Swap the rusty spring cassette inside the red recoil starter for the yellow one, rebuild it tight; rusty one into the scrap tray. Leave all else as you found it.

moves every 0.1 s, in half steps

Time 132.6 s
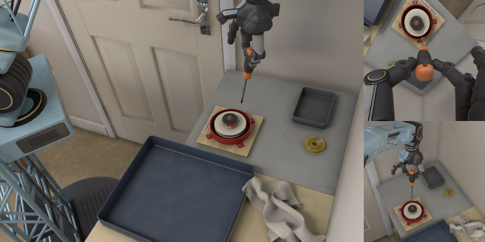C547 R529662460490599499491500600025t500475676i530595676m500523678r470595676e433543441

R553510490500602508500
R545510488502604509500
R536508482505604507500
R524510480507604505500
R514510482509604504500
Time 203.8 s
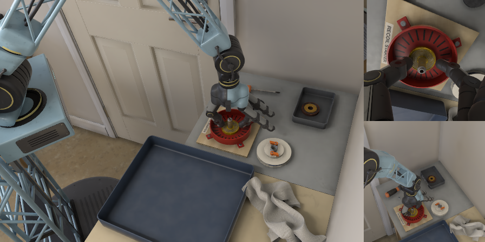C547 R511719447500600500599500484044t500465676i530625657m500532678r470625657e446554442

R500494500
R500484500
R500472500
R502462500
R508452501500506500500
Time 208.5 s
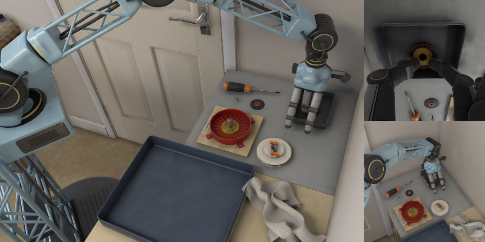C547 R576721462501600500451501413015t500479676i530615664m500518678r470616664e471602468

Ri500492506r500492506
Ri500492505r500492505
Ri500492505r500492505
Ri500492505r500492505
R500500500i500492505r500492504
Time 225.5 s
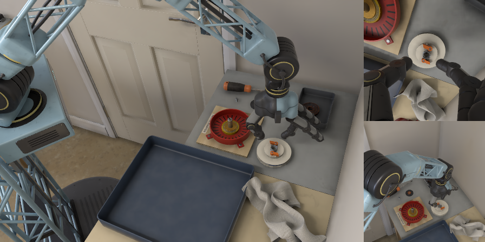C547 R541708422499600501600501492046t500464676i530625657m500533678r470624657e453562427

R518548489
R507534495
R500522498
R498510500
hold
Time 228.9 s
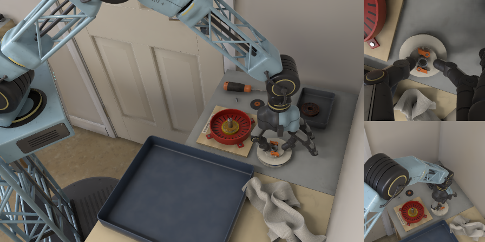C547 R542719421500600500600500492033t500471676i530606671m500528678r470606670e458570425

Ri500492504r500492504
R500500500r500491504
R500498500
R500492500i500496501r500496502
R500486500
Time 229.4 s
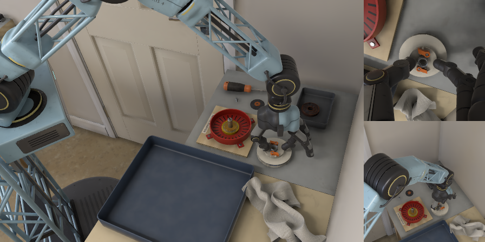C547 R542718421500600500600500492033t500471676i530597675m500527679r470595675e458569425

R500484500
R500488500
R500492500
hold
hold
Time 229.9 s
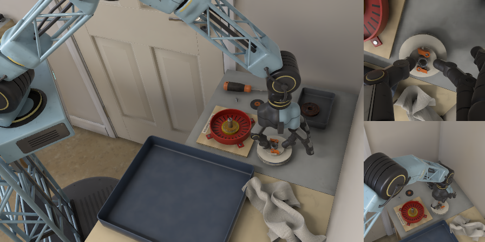C547 R542716421500600500600500492033t500471676i530594676m500527679r470595676e457568425

hold
R500492500
R500484500
R500472500
R500462500
R498452502
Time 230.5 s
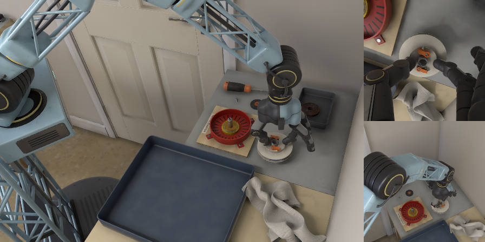C547 R542710421500600500600500492033t500471676i530594676m500527679r470595676e455565426

R493446505
R485442514
R473444523
R458452537
R444462550
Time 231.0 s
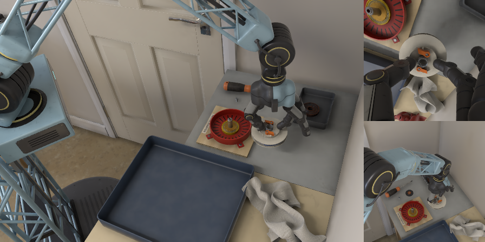C547 R536697425500600500600500492033t500471676i530594676m500527679r470595676e446555429

R432476560
R425490565
R425508565500500502500
R429520562
R442528550
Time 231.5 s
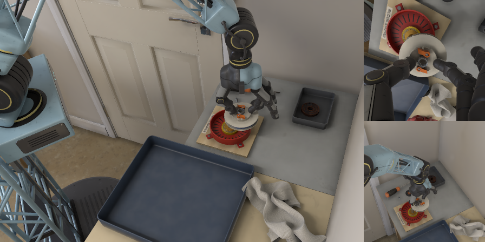C547 R517696442500600500600500492033t500471676i530594676m500527679r470595676e436545438

R456530537
R474526521
R486518512
R493508505
hold
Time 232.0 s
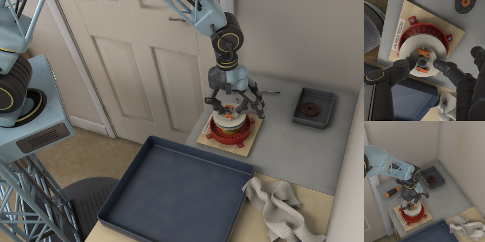C547 R510702448500600500600500492033t500471676i530594676m500527679r470595676e435545441

hold
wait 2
R500502498
R500506498
R502510498
R502512500
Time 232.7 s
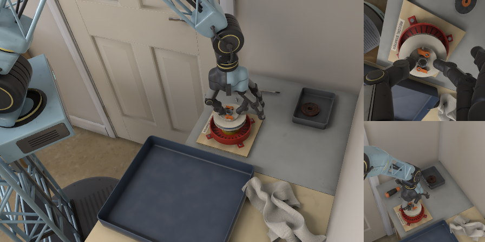C547 R511703447500600500600500492033t500471676i530594676m500527679r470595676e436545441

R500512500
R498514500
R500512500
R500510500
hold
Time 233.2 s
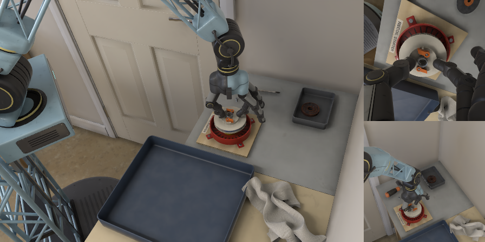C547 R511706448500600500600500492033t500471676i530594676m500527679r470595676e438547441

hold
hold
R500504500
R500508500
R500516500
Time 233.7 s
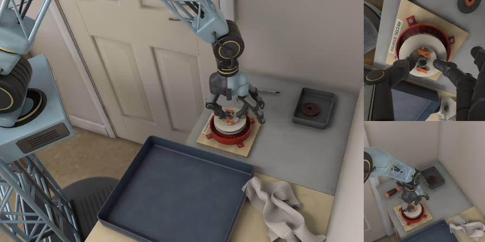C547 R511707448500600500600500492033t500471676i530594676m500527679r470595676e439548441

R500520500
R500520500
R500516500
R500510500
R500504500
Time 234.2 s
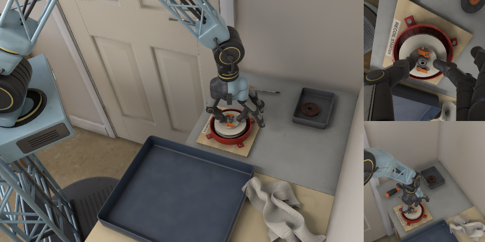C547 R511712448500600500600500492033t500471676i530594676m500527679r470595676e442550441

hold
R500500500i500501500m500484495
Rt500506497i500508497m500489496r500508496
Rt500499499i500521488m500499498r500520489
Rt500494500i500521487m500505500r500523486
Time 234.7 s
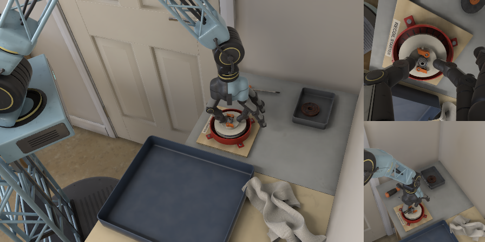C547 R511712448500600500600500492033t500470676i530603672m500527678r470602672e442550441

Rt500493500i500520487m500507500r500520487
Ri500514490r500513490
Rt500497500
Rm500501500
Rr500504496
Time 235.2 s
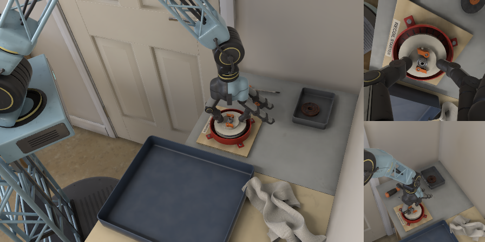C547 R511712448500600500600500492046t500464676i530624657m500534678r470621660e442550441

hold
hold
R500494500
R502484502500498500500t500502500m500498500r500503497
R510472512500492500500t500505500m500495500
R522464524500484500500
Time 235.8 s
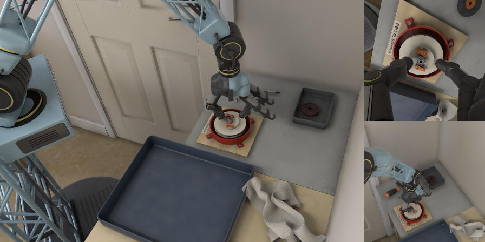C547 R512708449500600500600500496041t500467676i530624657m500531678r470621660e441549441

R539462542500472500500t500505500m500495500
R553464555500464500500t500505499i500499501m500492498r500503497
R563478567500456500500t500501500i500500499m500499500r500504496e525524507
R569496574500450500500t500503499m500496499r500504497e539538507
R568518572500452500500t500500501i500502498m500502501r500505496e548550513
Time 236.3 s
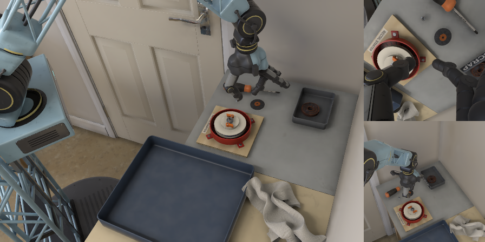C547 R528702466500600500594500534031t500471675i530621661m500525677r470622660e445553443

R559536564500458500500i500503497r500505496e552556516
R544550549500468498500i500503497r500502498
R531558532500478498500i500505496
R517556517500488498500i500503497
R507548507
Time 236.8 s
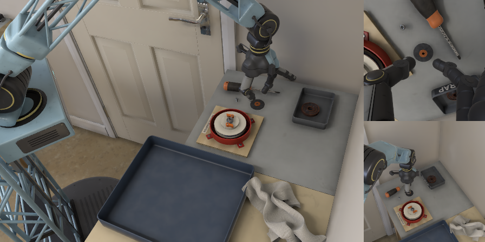C547 R537716475499600499584501554033t500471676i530621660m500527678r470625657e457567447

R500534500t500500499i500504496
R498522500
R498510500i500505496
R500502500i500505496
hold
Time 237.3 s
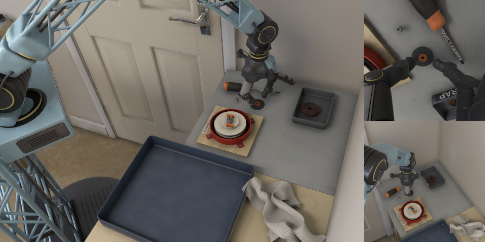C547 R537720475500600500584500554032t500471675i530624658m500527678r470625657e459570448

hold
R500504500
R502510500
R502516500
R500518500
R498514500
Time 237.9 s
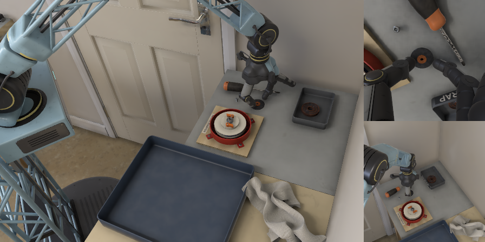C547 R537723475500600500584500554033t500471675i530623658m500527678r470625657e460572448

R500510500
hold
hold
Rt500501500m500498500
Rt500504500m500495500
hold
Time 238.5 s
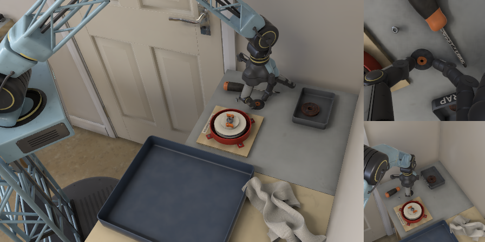C547 R537724475500600500584500554030t500471675i530623658m500525678r470625657e460573448

Rm500495500
Rt500500501m500495500
Rt500499500m500495500
Rm500494500
Rm500494500
Rm500497500
Rt500504499i500501499m500495498r500499501
Rt500507498i500498502m500491496r500494505
Rt500509498i500493506m500487495r500493506
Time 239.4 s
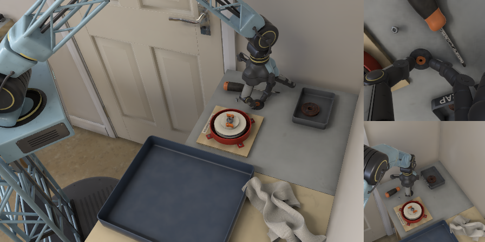C547 R537724476500600500584500554025t500471676i530623659m500519679r470623658e460572448

Ri500490508r500493506
Ri500490508m500487495r500492506
Ri500492506r500492506
Ri500495504r500492506
Rr500492505
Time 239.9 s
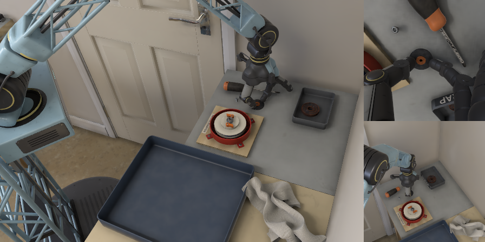C547 R537724476500600500584500554025t500471676i530610669m500520679r470612667e460573448

Ri500498501r500492505
hold
R498502500i500498501r500494504
R498498500i500496503r500495503
R498492500
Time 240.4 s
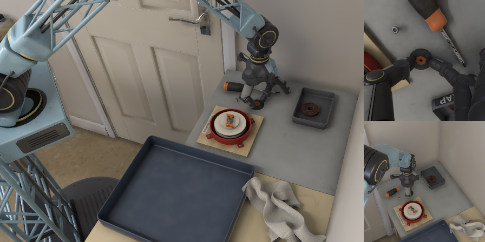C547 R537724476500600500584500554025t500471676i530607671m500519679r470602674e460572448

R500486500i500497502r500499500
R500486500t500509497i500502499
R500490500r500499500
R500494500r500497501
hold
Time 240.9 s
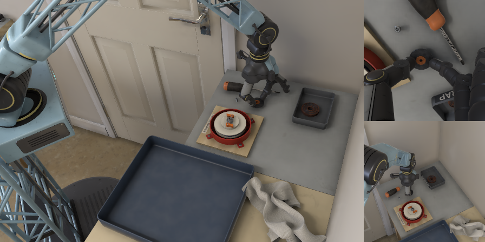C547 R537721476500600500584500554025t500471676i530606672m500519679r470599675e459571448

Rr500496501
hold
R500498500
R500494500
R500486500
R500476500
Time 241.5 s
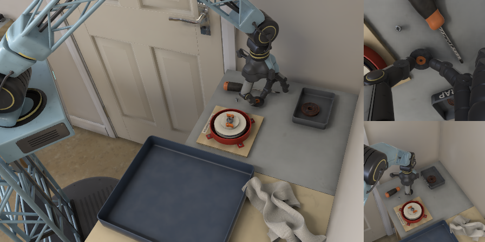C547 R537719476500600500584500554025t500471676i530606672m500519679r470595676e459570448

R500466500
R500456500
R498450498
R497444495500502500500
R492444490502506500500
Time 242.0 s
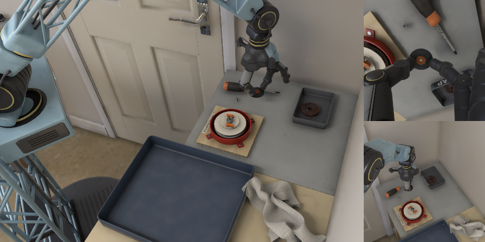C547 R536707475500600500585500553025t500471676i530606672m500519679r470595676e454563447

R483446481502512500500
R473452469500520502500
R458460453500530502500
R448470441500540502500
R440486432500544500500
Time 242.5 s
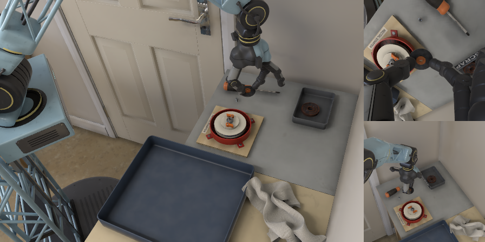C547 R526696463500600500596500529025t500471676i530606672m500520679r470595676e443552443

R438502429500546500500
R441520436500542502500
R450532444500536502500
R461538456500528502500
R471536470500520500500
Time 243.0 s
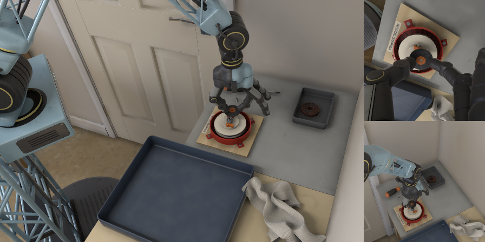C547 R513703449500600501600500496025t500471676i530606672m500519679r470595676e438546440

R485528483500512500500
R495518493
R498508498
R498502500
hold
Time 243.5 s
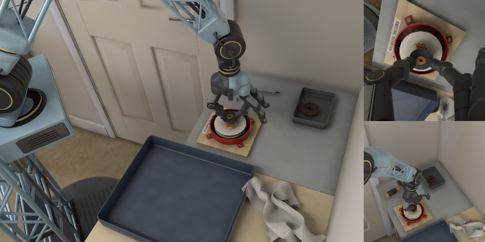C547 R512707447500600501600500492025t500471676i530606672m500519679r470595676e439548440

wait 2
R500502500
R500504500
R500506500
R500508500
R498508500
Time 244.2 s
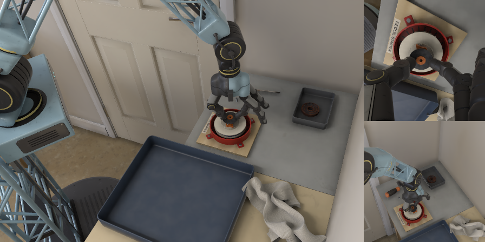C547 R512708447500600501600500492025t500471676i530606672m500519679r470595676e440548440

R500506500
R500504500
Ri500502498
Rt500506498i500505496m500492497r500508497
Rt500502499i500515489m500502498r500516491
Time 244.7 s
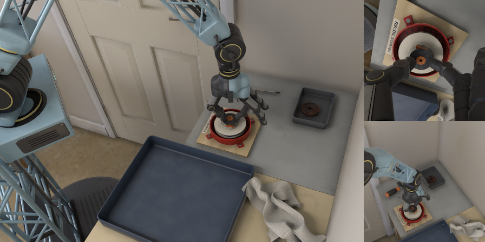C547 R512709447500600501600500492025t500471676i530605672m500519679r470597675e441549440

Rt500499500i500515489m500508500r500522487
Rt500498500m500509500
Ri500506495r500513490
Ri500507494m500503500r500509493
hold
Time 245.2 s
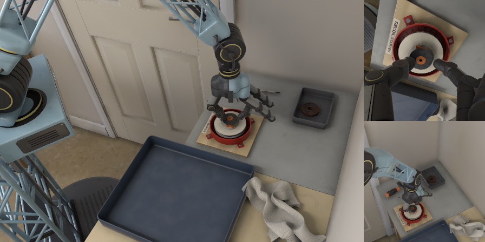C547 R512709447500600501600500492035t500470676i530621660m500528678r470621660e440549440

hold
hold
R500490502
R501480506
R504472521500504500500
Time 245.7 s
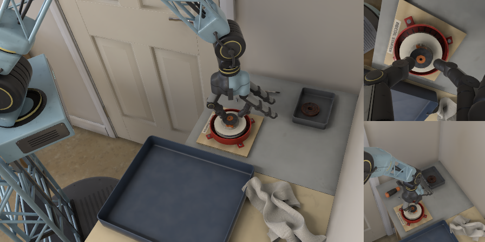C547 R512706448500600501600500492035t500470676i530624657m500528678r470625657e439548440

R506474534500506500500
R505482527
R502494511498502500500
hold
hold
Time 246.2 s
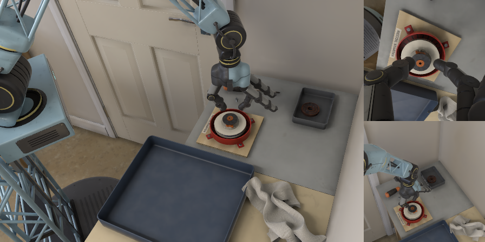C547 R513703452500600500599500489035t500470676i530624657m500528678r470625657e438546444

hold
hold
Rt500497501m500503501
Rt500483505m500518505
Rt500459506m500536505
Rt500445500m500551500
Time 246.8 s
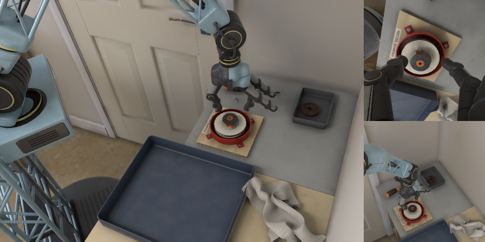C547 R513703452500600500599500489083t500446682i530624657m500553684r470625657e438546444

Rt500453495m500546495
hold
hold
Rt500494498
hold
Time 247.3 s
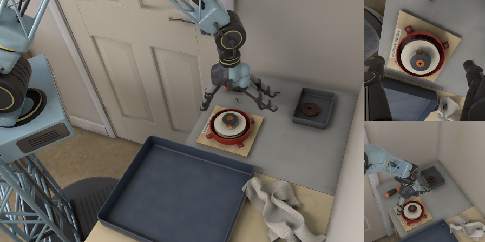C547 R513703452500600500599500489152t500409676i530624657m500590678r470625657e438546444

R501498506t500502499m500497500
R505498517500504500500t500506500m500493500e504502501
R507498528t500509500m500490500e505504507
R507500530500504500500t500510500m500490500e503504515
R504500531500506500500t500510500m500490500
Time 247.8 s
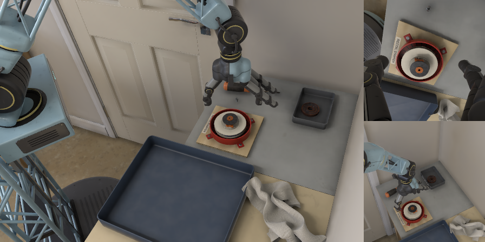C547 R514703458500600500599500486136t500419677i530624657m500578678r470625657e438547445

R505498529500506500500t500508499m500490499
R507498528500504500500t500507499m500489499
R507500530500504500500t500506500m500489500
R507500530500506500500t500506499m500489500
R506500532500506500500t500507500m500489501
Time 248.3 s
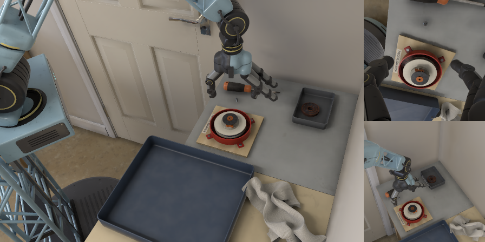C547 R516703466500600500598500481109t500429676i530624657m500561678r470625657e439548450

R506500532500506500500t500508500m500489500
R506500532t500509500m500489500
R507500530500504500500t500509500m500488498
R505502525500504500500t500509500m500488493
R504504523500504500500t500509500m500488488
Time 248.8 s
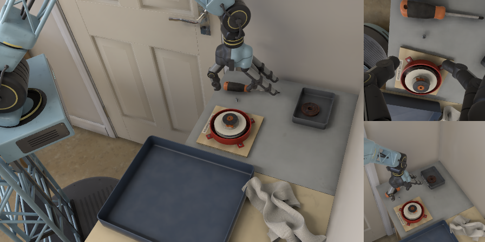C547 R517703474500600500597500477079t500440676i530624657m500543674r470625657e440550455

R504504521500504500500t500509500m500490485
R504506521500504500500t500509500m500491489
R504506521500504498500t500509497m500491494
R505508519t500510492m500490498
R503508515500502500500t500511486m500490499
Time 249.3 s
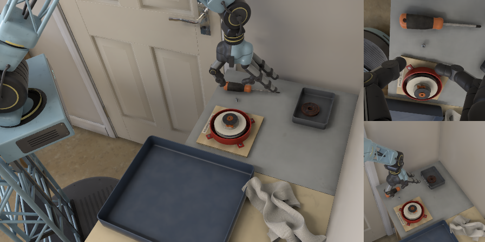C547 R518705479500600499597500474049t500455672i530624657m500527660r470625657e441552459

R502512509t500511484m500490499
R501512506t500510489m500495500
R501514504t500509494m500495500
R501514504502502500500t500507498m500496500
R499516504t500506500
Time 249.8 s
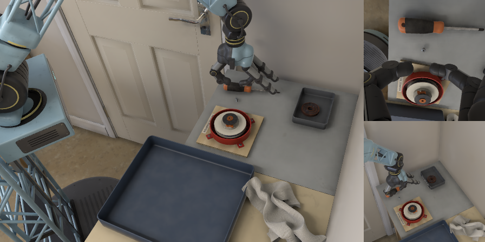C547 R519709481499600500596501472025t500469657i530624657m500518660r470625657e443554460

R500516502t500505501
R500516502t500506501m500499500
R502516500t500505500
R500516500t500505500
R500516500t500505500
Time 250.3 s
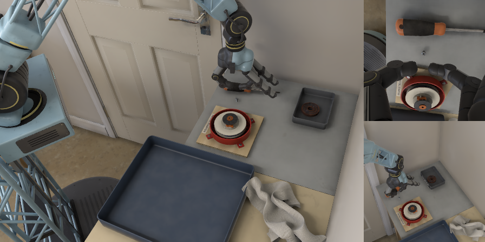C547 R519713481499600500596501472017t500476658i530624657m500517660r470625657e445557461

R498518500t500505500
R500516500t500501499m500498499
R500516500t500502498i500498501m500494498r500498502
R500514500t500502500i500500499m500500501r500500499
R500516500t500502499i500499500m500498499r500499500
